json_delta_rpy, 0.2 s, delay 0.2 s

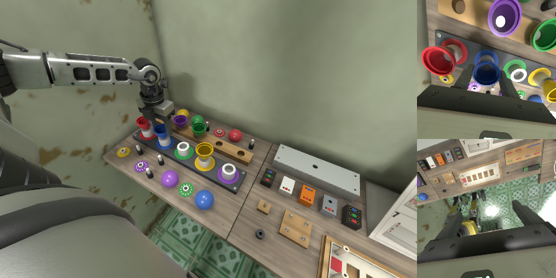R 265 -306 1211, 0 0 -100, 0 -100 0, 110. L 388 425 907, 0 -1 -100, 10 -100 1, 55. Base. Head 33 46. Camera 108 44 1314, 58 38 -72, 55 -84 0

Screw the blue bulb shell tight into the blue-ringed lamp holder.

{"left": {"position": {"x": 0.4, "y": -0.1, "z": -0.1}, "rotation": {"roll": 0.1, "pitch": 0.0, "yaw": 0.3}, "grip": 0.63}}
